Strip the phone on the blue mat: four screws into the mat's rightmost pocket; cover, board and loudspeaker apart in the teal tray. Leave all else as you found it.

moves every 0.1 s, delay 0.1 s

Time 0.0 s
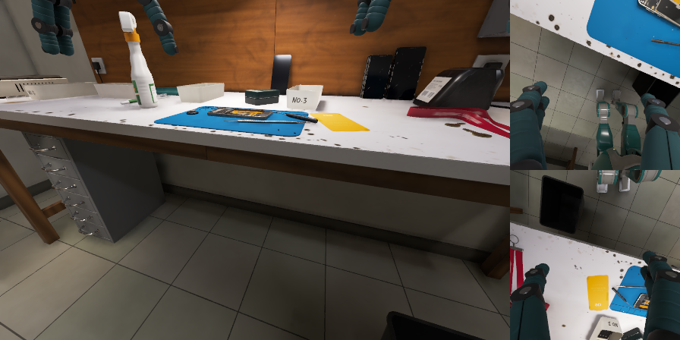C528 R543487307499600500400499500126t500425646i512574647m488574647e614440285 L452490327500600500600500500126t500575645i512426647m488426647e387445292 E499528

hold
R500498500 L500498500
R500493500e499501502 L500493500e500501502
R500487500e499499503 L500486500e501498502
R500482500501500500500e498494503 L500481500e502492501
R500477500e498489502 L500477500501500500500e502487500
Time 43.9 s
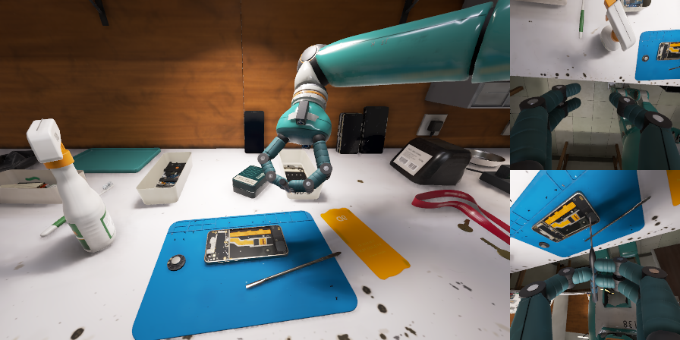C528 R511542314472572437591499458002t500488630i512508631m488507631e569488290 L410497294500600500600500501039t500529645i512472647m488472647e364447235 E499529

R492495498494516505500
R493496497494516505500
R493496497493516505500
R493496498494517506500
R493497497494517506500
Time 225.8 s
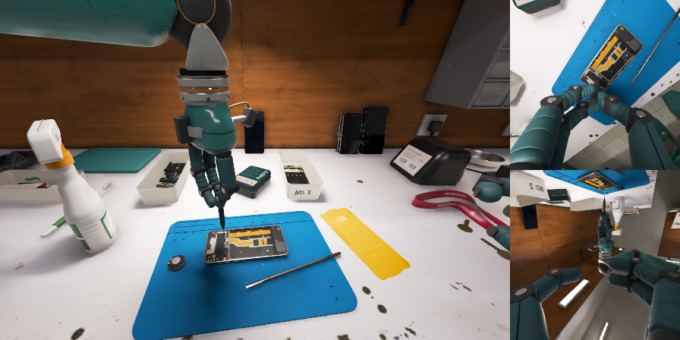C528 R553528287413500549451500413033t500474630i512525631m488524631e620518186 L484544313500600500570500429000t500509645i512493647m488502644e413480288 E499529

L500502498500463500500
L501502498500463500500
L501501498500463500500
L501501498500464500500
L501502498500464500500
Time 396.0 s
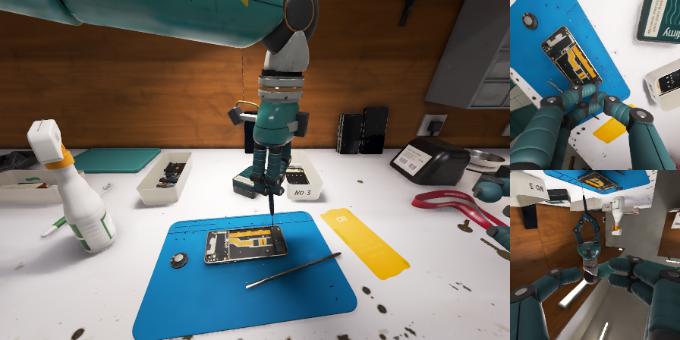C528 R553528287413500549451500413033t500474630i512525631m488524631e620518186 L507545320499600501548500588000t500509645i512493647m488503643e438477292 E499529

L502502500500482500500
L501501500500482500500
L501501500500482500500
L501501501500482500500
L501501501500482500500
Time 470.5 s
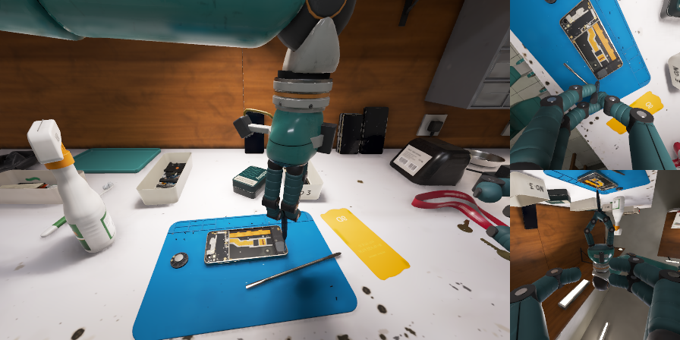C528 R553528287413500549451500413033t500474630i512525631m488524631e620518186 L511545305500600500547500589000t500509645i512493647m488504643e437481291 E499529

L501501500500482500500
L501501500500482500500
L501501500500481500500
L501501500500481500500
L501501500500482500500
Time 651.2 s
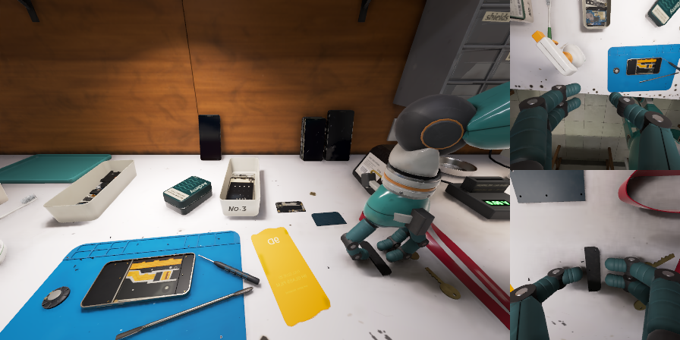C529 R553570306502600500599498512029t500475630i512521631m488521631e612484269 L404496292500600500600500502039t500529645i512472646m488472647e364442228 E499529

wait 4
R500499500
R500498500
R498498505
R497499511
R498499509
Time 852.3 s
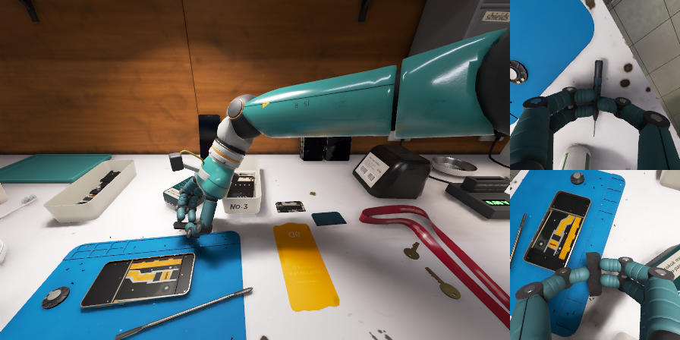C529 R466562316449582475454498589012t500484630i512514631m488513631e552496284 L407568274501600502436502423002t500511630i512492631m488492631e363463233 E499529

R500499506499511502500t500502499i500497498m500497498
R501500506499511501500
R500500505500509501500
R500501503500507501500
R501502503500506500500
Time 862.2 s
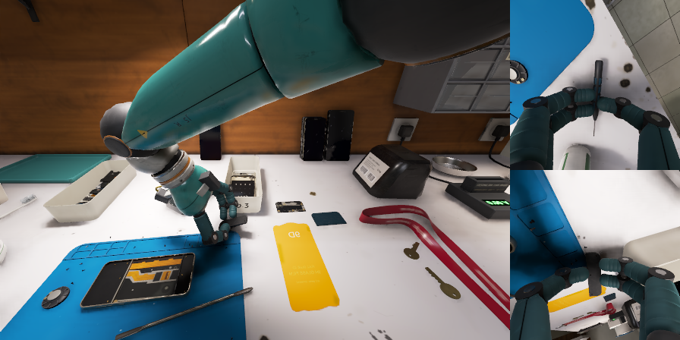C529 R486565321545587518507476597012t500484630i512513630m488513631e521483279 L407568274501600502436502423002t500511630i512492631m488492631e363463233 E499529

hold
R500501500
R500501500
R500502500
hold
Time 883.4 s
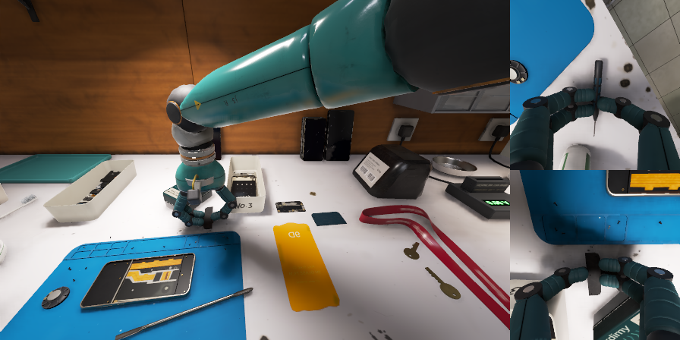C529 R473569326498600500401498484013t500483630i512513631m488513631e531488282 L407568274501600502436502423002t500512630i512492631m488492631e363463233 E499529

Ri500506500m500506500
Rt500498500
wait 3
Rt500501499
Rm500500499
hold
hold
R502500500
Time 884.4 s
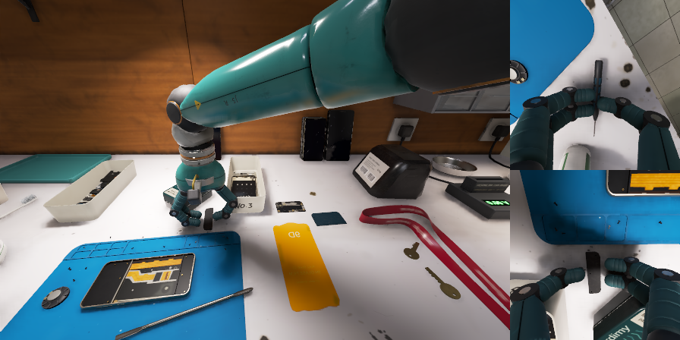C529 R473569326498600500401498484023t500479629i512520631m488519630e531488282 L407568274501600502436502423002t500512630i512492631m488492631e363463233 E499529

R503500501
hold
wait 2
R500501500
R500502500
R500503500
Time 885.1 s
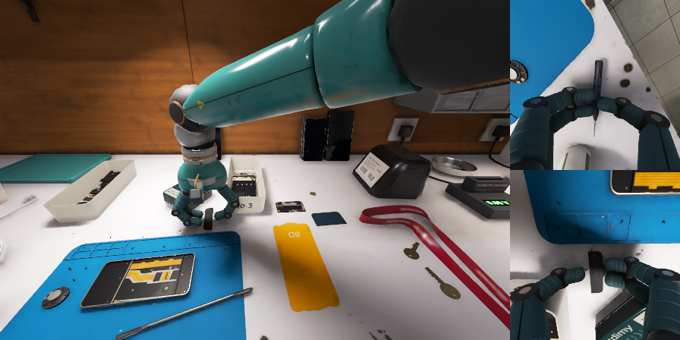C529 R474569327498600500401498484023t500479629i512520631m488519630e532488283 L407568274501600502436502423002t500512630i512492631m488492631e363463233 E499529

R500503500
R500503500
R500503500
R500504500
R500500500t500500501
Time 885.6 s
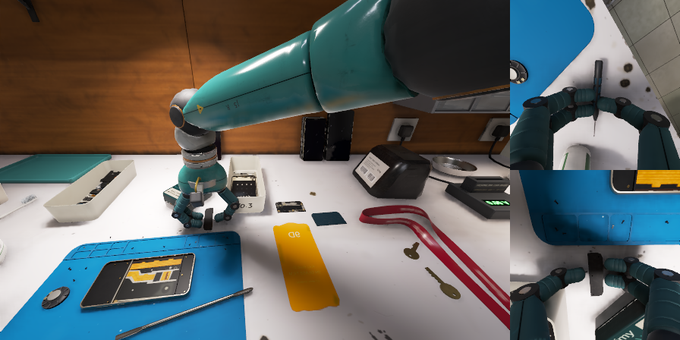C529 R474570327498600500401498484023t500479629i512519631m488519630e531488282 L407568274501600502436502423002t500512630i512492631m488492631e363463233 E499529

hold
hold
hold
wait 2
Rt500504501i500495500m500496501
Rt500505500
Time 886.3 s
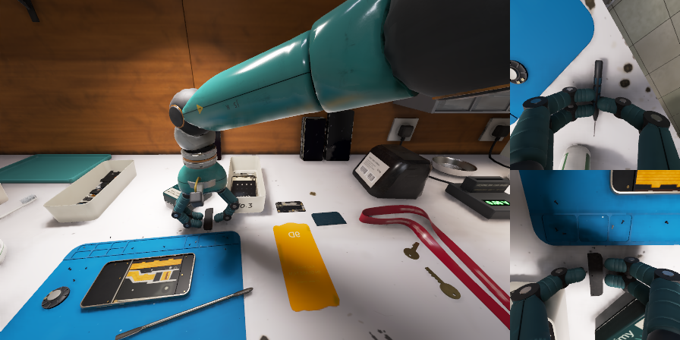C529 R474570327498600500401498484023t500480629i512520631m488519630e531488282 L407568274501600502436502423002t500512630i512492631m488492631e363463233 E499529

Ri500495500m500495500
R500501500t500501500i500495500m500494500
Rt500500499i500498499m500498499
hold
R501501500
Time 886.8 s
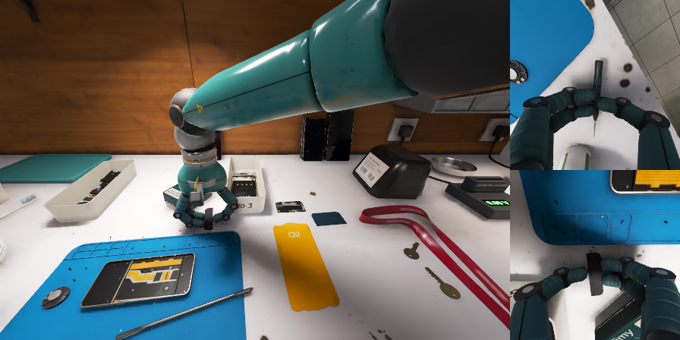C529 R474570327498600500401498484016t500482630i512515631m488515631e531488282 L407568274501600502436502423002t500512630i512492631m488492631e363463233 E499529

Ri500500499
Rt500503499i500499499m500498499
hold
Ri500499500
Rt500502499
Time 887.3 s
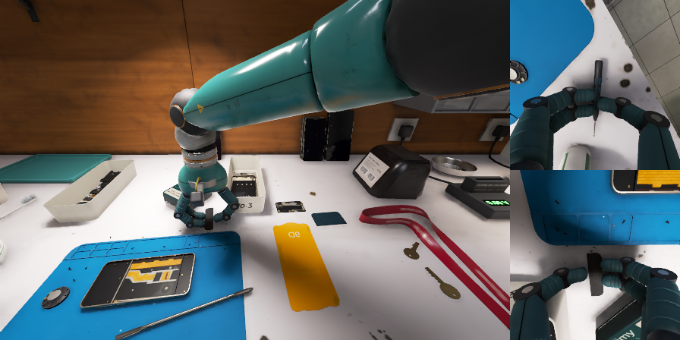C529 R474570327498600500401498484016t500482629i512515630m488515630e531488282 L407568274501600502436502423002t500512630i512492631m488492631e363463233 E499529

hold
Rm500499500
hold
hold
hold
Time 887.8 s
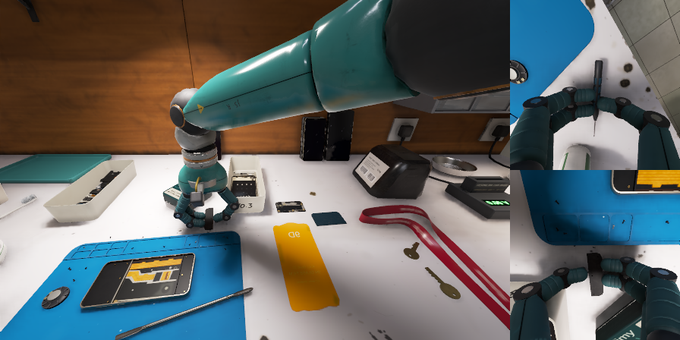C529 R474570327498600500401498484016t500482629i512515630m488515631e531488282 L407568274501600502436502423002t500512630i512492631m488492631e363463233 E499529

hold
hold
hold
hold
hold
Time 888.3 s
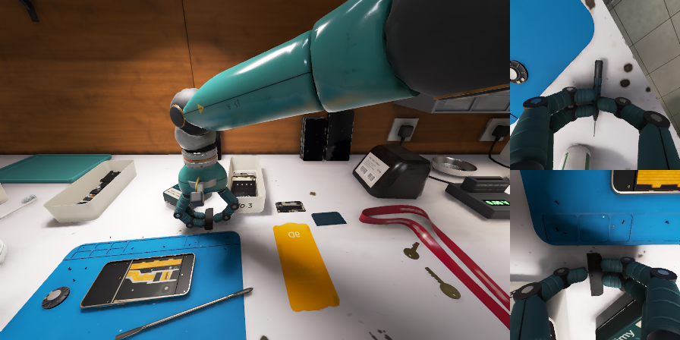C529 R474570327498600500401498484016t500482629i512515630m488515631e531488282 L407568274501600502436502423002t500512630i512492631m488492631e363463233 E499529

hold
hold
hold
hold
hold
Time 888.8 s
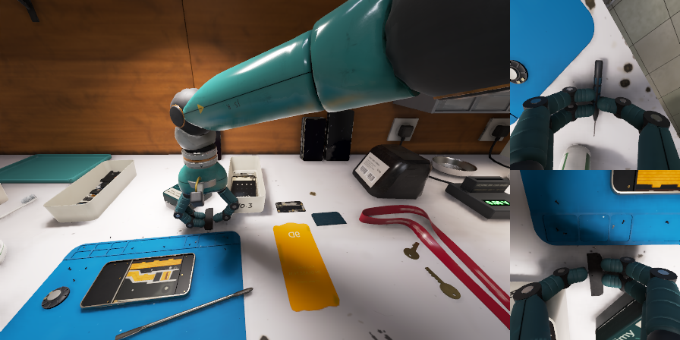C529 R474570327498600500401498484016t500482629i512515630m488515631e531488282 L407568274501600502436502423002t500512630i512492631m488492631e363463233 E499529

hold
hold
hold
hold
hold
hold
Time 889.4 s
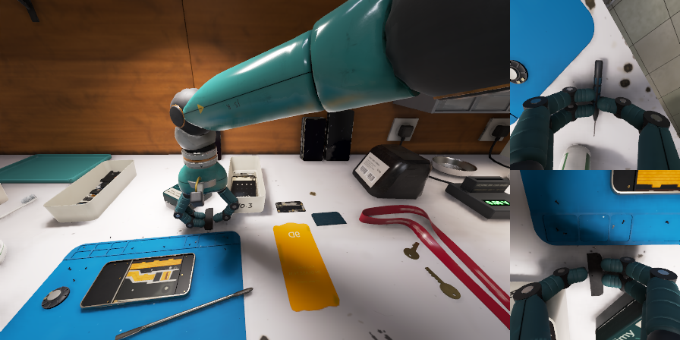C529 R474570327498600500401498484016t500482629i512515630m488515631e531488282 L407568274501600502436502423002t500512630i512492631m488492631e363463233 E499529

hold
hold
hold
hold
hold
hold
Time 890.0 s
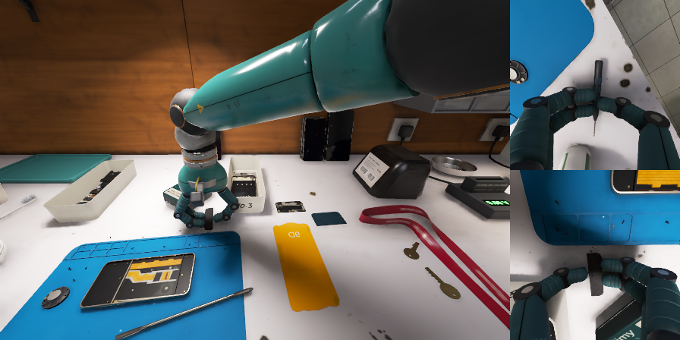C529 R474570327498600500401498484016t500482629i512515630m488515631e531488282 L407568274501600502436502423002t500512630i512492631m488492631e363463233 E499529

hold
hold
hold
hold
hold
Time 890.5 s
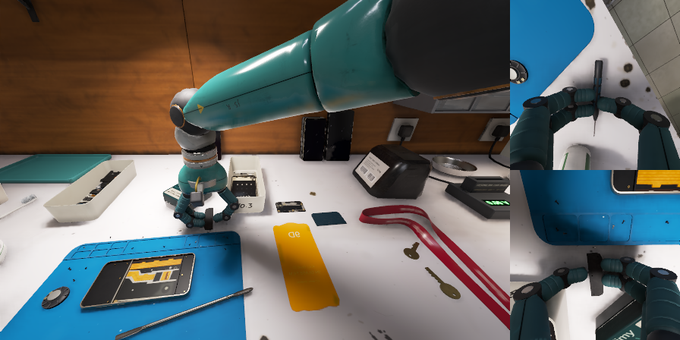C529 R474570327498600500401498484016t500482629i512515630m488515631e531488282 L407568274501600502436502423002t500512630i512492631m488492631e363463233 E499529

Rt500503499i500499501
hold
hold
Rt500502498i500499500
Rm500498499
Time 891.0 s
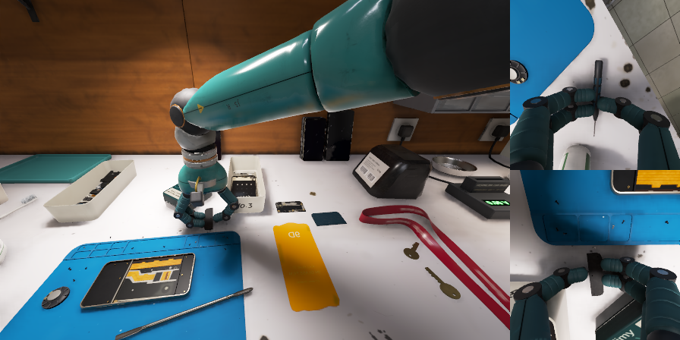C529 R474570327498600500401498484016t500482630i512515631m488516631e531488282 L407568274501600502436502423002t500512630i512492631m488492631e363463233 E499529

hold
Rt500502499
hold
hold
hold
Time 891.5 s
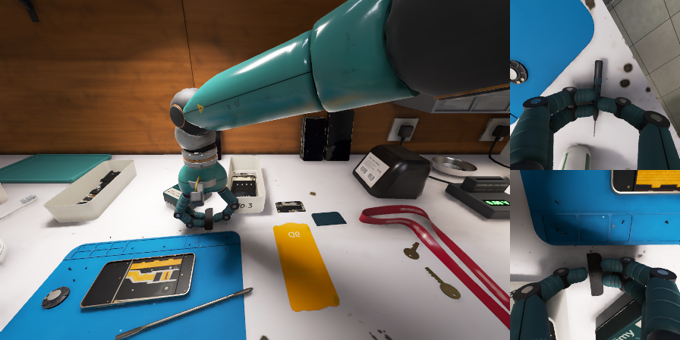C529 R474570327498600500401498484016t500482629i512515631m488516631e531488282 L407568274501600502436502423002t500512630i512492631m488492631e363463233 E499529

hold
hold
hold
R500497500
R500494500
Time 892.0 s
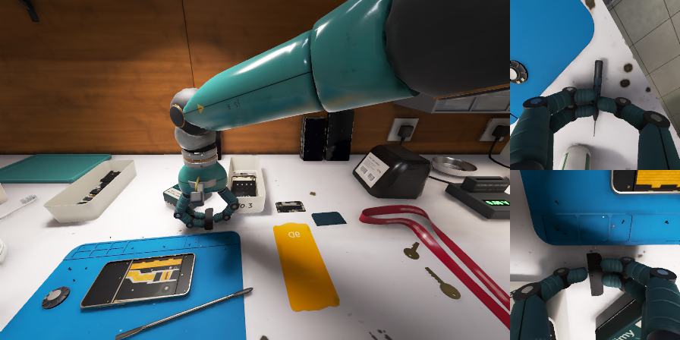C529 R474570327498600500401498484016t500482629i512515631m488515631e531488282 L407568274501600502436502423002t500512630i512492631m488492631e363463233 E499529

R500489500t500503499
R500487500
R500491500
R500497500t500502499
Ri500498499
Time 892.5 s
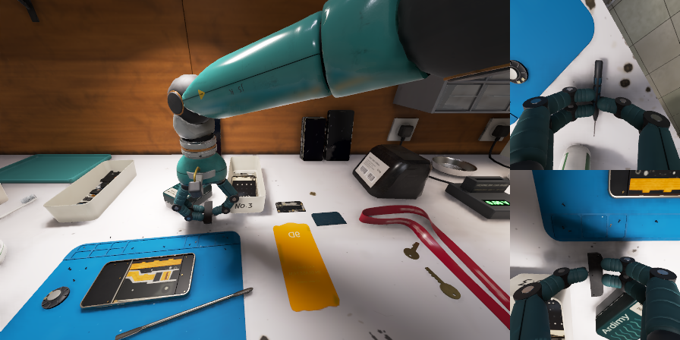C529 R474565327498600500401498484016t500482629i512515631m488516631e533486284 L407568274501600502436502423002t500512630i512492631m488492631e363463233 E499529

hold
hold
hold
hold
hold
hold
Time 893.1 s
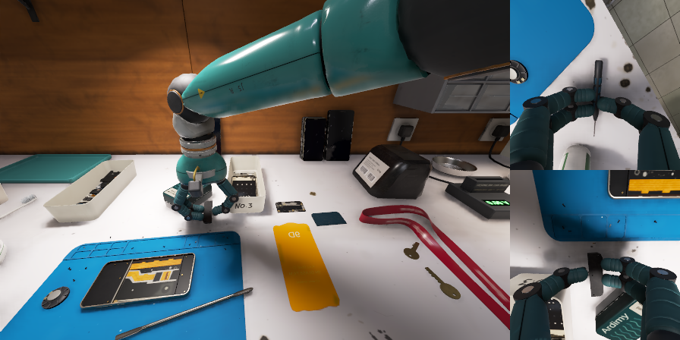C529 R474565327498600500401498484016t500482629i512515631m488516631e533486284 L407568274501600502436502423002t500512630i512492631m488492631e363463233 E499529

hold
hold
hold
hold
hold
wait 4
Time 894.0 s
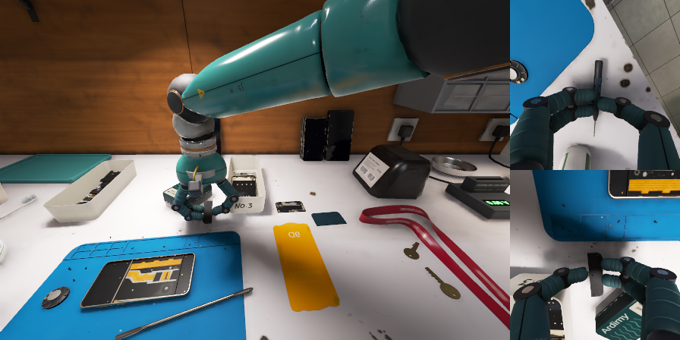C529 R474565327498600500401498484016t500482629i512515631m488516631e533486284 L407568274501600502436502423002t500512630i512492631m488492631e363463233 E499529

hold
hold
hold
hold
hold
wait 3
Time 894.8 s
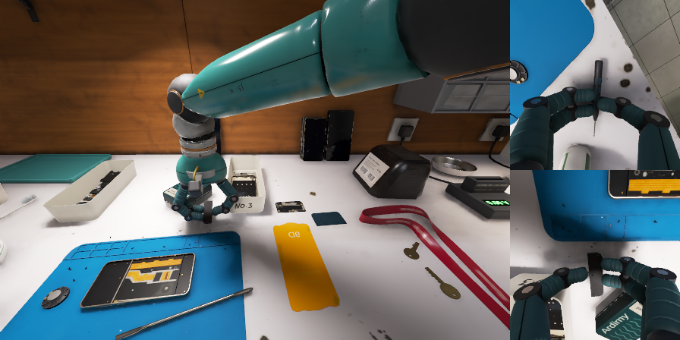C529 R474565327498600500401498484016t500482629i512515631m488516631e533486284 L407568274501600502436502423002t500512630i512492631m488492631e363463233 E499529

hold
hold
hold
hold
hold
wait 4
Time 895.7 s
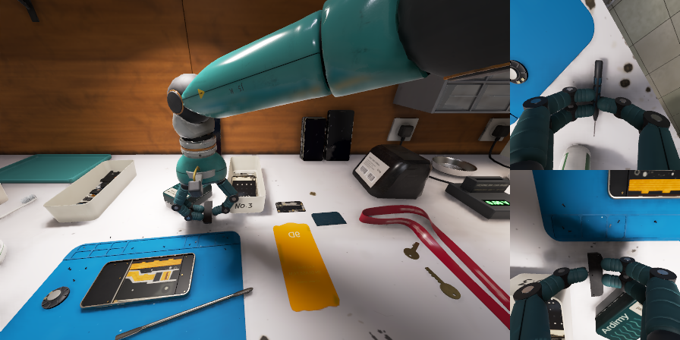C529 R474565327498600500401498484016t500482629i512515631m488516631e533486284 L407568274501600502436502423002t500512630i512492631m488492631e363463233 E499529

hold
Ri500497498
hold
hold
Ri500498499
Rt500502499
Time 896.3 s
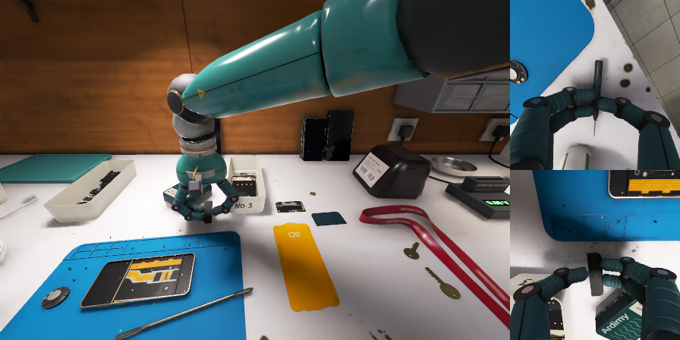C529 R474565327498600500401498484016t500482629i512515631m488516631e533486284 L407568274501600502436502423002t500512630i512492631m488492631e363463233 E499529

hold
hold
hold
R502493490500501500500
R505487479500502500500
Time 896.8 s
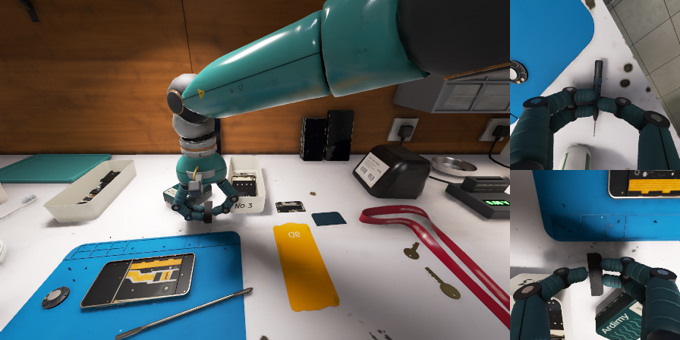C529 R474565327498600500401498484016t500482629i512515631m488515631e533486284 L407568274501600502436502423002t500512630i512492631m488492631e363463233 E499529

R507490475500502500500
R506497476499502501500
R504500485
hold
hold
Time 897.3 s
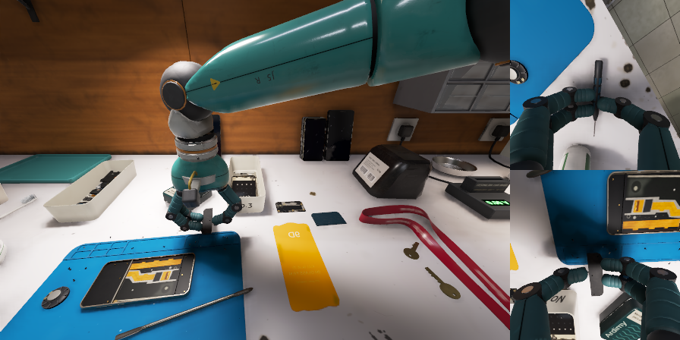C529 R477561316497600500401497487016t500482629i512515631m488515631e545483288 L407568274501600502436502423002t500512630i512492631m488492631e363463233 E499529

hold
hold
hold
hold
hold
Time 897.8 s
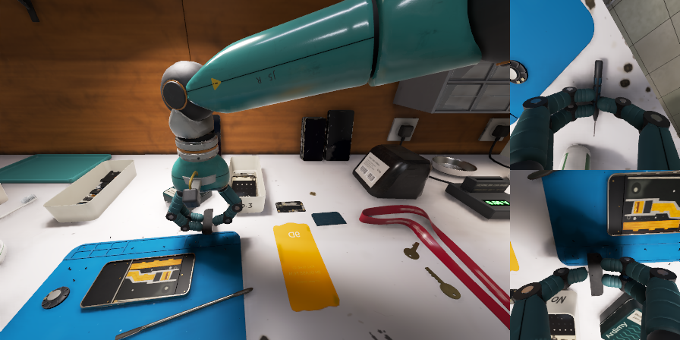C529 R477561316497600500401497487016t500482629i512515631m488515631e545483288 L407568274501600502436502423002t500512630i512492631m488492631e363463233 E499529

Rm500499500
hold
hold
hold
Rm500498499
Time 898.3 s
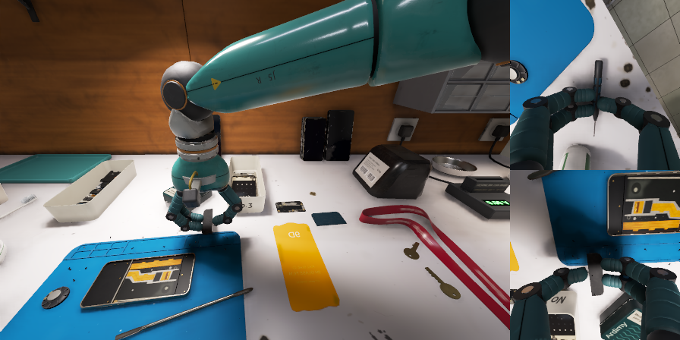C529 R477561316497600499401497487016t500482629i512515631m488516631e545483288 L407568274501600502436502423002t500512630i512492631m488492631e363463233 E499529

hold
hold
hold
hold
hold
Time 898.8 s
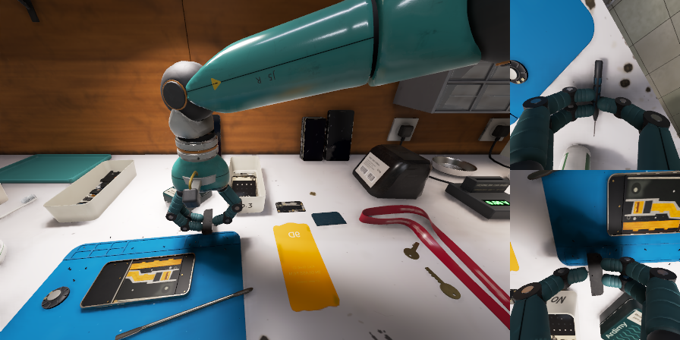C529 R477561316497600500401497487016t500482629i512515631m488516631e545483288 L407568274501600502436502423002t500512630i512492631m488492631e363463233 E499529

hold
hold
hold
hold
hold
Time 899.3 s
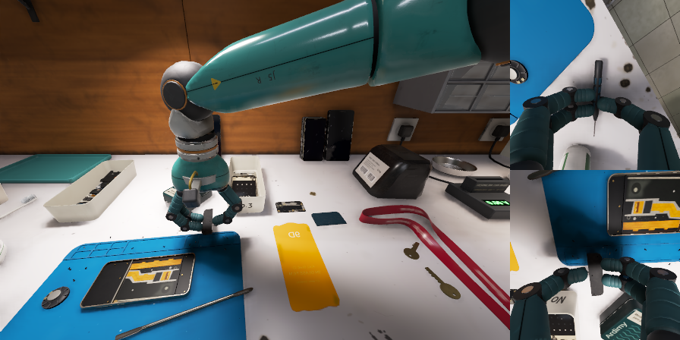C529 R477561316497600500401497487016t500482629i512515631m488516631e545483288 L407568274501600502436502423002t500512630i512492631m488492631e363463233 E499529

hold
hold
hold
hold
hold
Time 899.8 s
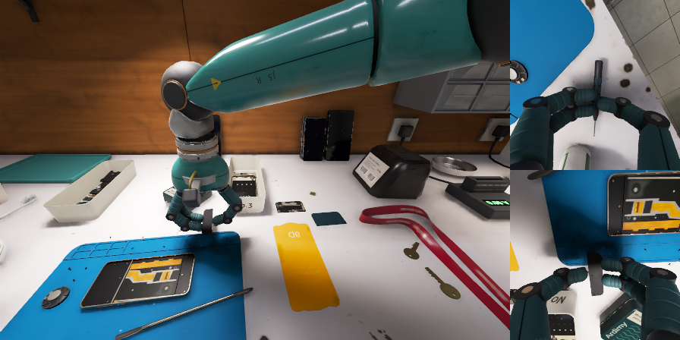C529 R477561316497600500401497487016t500482629i512515631m488516631e545483288 L407568274501600502436502423002t500512630i512492631m488492631e363463233 E499529

hold
hold
hold
hold
hold
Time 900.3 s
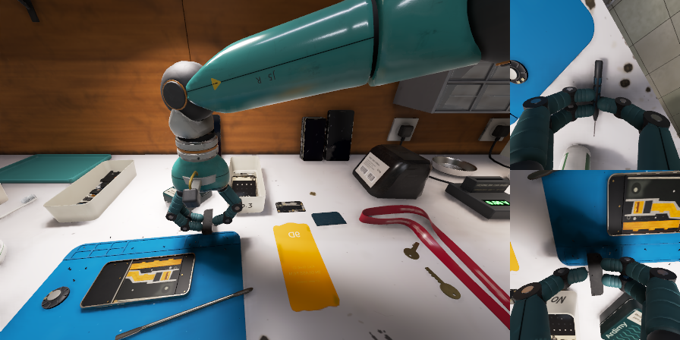C529 R477561316497600500401497487016t500482629i512515631m488516631e545483288 L407568274501600502436502423002t500512630i512492631m488492631e363463233 E499529

hold
hold
hold
hold
hold
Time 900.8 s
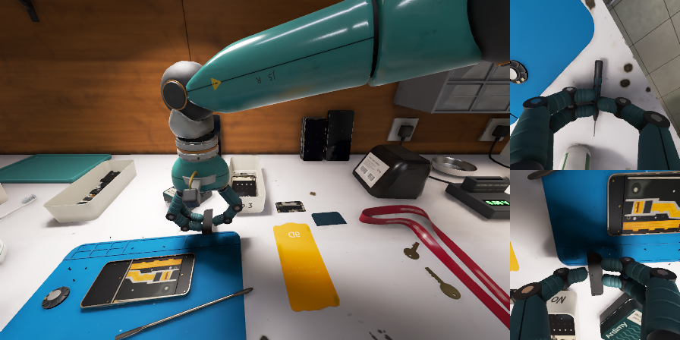C529 R477561316497600500401497487016t500482629i512515631m488516631e545483288 L407568274501600502436502423002t500512630i512492631m488492631e363463233 E499529

hold
hold
hold
hold
hold
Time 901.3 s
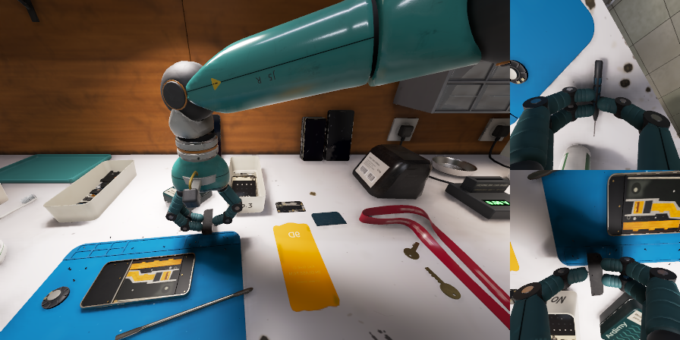C529 R477561316497600500401497487016t500482629i512515631m488516631e545483288 L407568274501600502436502423002t500512630i512492631m488492631e363463233 E499529

hold
hold
hold
hold
hold
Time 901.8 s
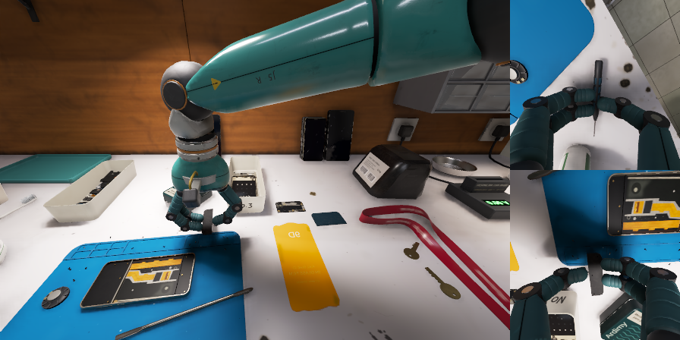C529 R477561316497600500401497487016t500482629i512515631m488516631e545483288 L407568274501600502436502423002t500512630i512492631m488492631e363463233 E499529

hold
R503506496
R506512493
R507515492
R507513493
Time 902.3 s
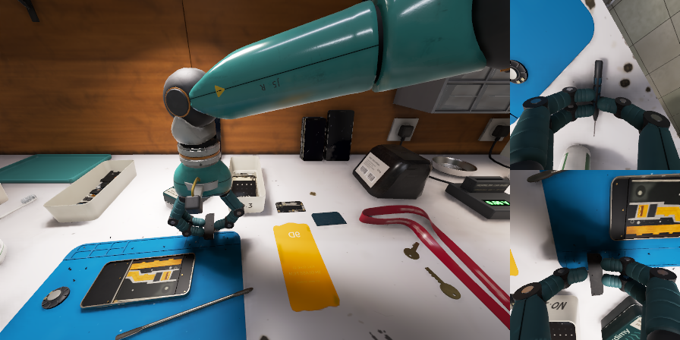C529 R478564314498600499401497487016t500482629i512515631m488516631e547485288 L407568274501600502436502423002t500512630i512492631m488492631e363463233 E499529

R505509495
R501505498
R500503500
R500503500
hold
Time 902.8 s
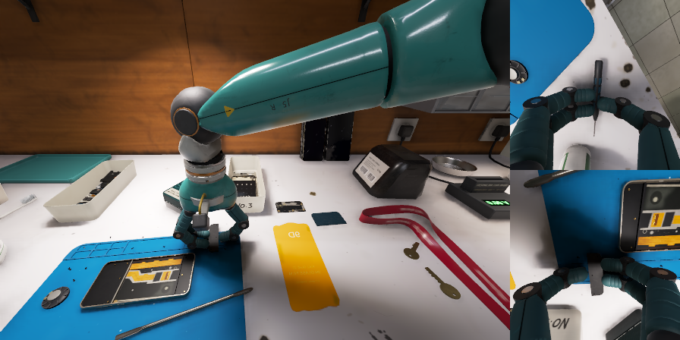C529 R480568312497600500401497487016t500482629i512515631m488516631e548487287 L407568274501600502436502423002t500512630i512492631m488492631e363463233 E499529

hold
hold
Rt500501500i500499500m500499500
hold
hold
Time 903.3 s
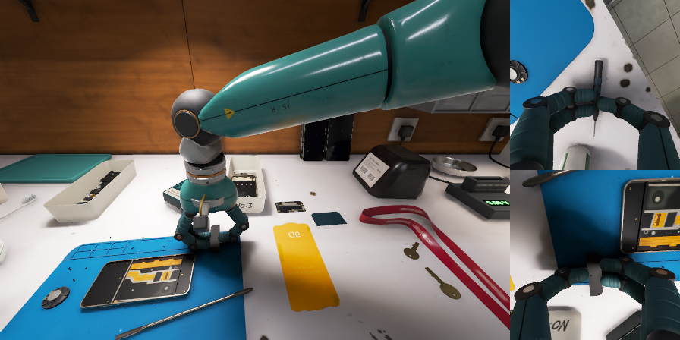C529 R480569312497600500401497487013t500484629i512514630m488514630e548488287 L407568274501600502436502423002t500512630i512492631m488492631e363463233 E499529

hold
hold
hold
hold
hold
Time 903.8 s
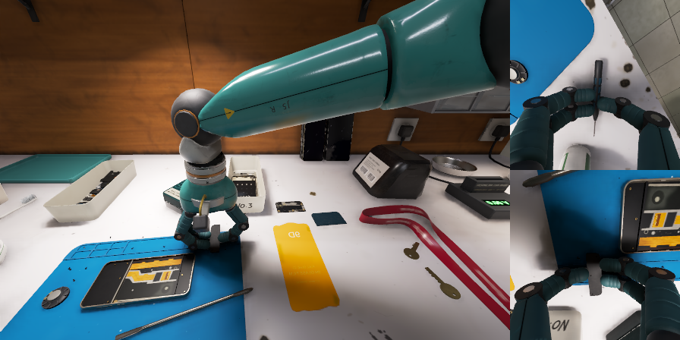C529 R480569312497600500401497487013t500484629i512514630m488514630e548487287 L407568274501600502436502423002t500512630i512492631m488492631e363463233 E499529

Rt500500499i500499500
Rt500498500i500502500m500502500
Rt500497500i500503500m500503500
Rt500498500
Rt500499500i500502500m500502500
hold
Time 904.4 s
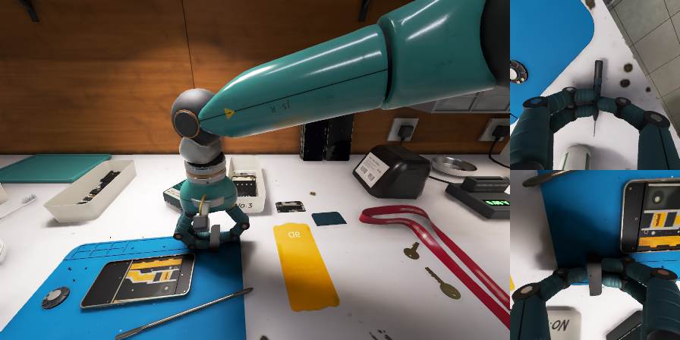C529 R480569312497600500401497487018t500481629i512516630m488516630e548487287 L407568274501600502436502423002t500512630i512492631m488492631e363463233 E499529

Rt500500501i500501500
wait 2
R500499500
R500498500t500496500i500504500m500504500
R500498500i500505500m500505500
Rt500496500
hold
